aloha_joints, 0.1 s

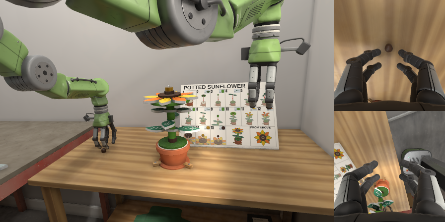R joints 20 -23 84 48 125 141 -75, 456 -336 279, 0 0 -100, -100 1 0, 49, tips 18 -33 147, 18 32 147, -18 32 146, -18 -32 147. L joints 14 1 35 43 29 -95 -150, 496 298 42, 0 0 -100, 97 25 0, 38, tips 18 27 147, 18 -27 147, -18 -27 147, -18 27 147. Torso joints 821. Base. Camera -102 -366 402, 84 47 -26, 47 -88 -7
[0.238, 0.020, 0.619, 0.747, 0.498, -1.658, -2.622, 0.30, 0.018, 0.027, 0.147, 0.018, -0.027, 0.147, -0.018, -0.027, 0.147, -0.018, 0.027, 0.147, 0.356, -0.402, 1.472, 0.839, 2.187, 2.461, -1.302, 0.39, 0.018, -0.033, 0.147, 0.018, 0.032, 0.147, -0.018, 0.032, 0.146, -0.018, -0.032, 0.147, 0.821, 0.000, 0.000, 0.000]

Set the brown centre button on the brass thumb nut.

[0.236, 0.058, 0.556, 0.714, 0.466, -1.579, -2.653, 0.31, 0.019, 0.028, 0.146, 0.018, -0.028, 0.147, -0.018, -0.027, 0.146, -0.018, 0.026, 0.146, 0.356, -0.402, 1.473, 0.839, 2.187, 2.461, -1.302, 0.39, 0.018, -0.033, 0.147, 0.018, 0.033, 0.147, -0.018, 0.032, 0.146, -0.018, -0.032, 0.147, 0.821, 0.000, 0.000, 0.000]
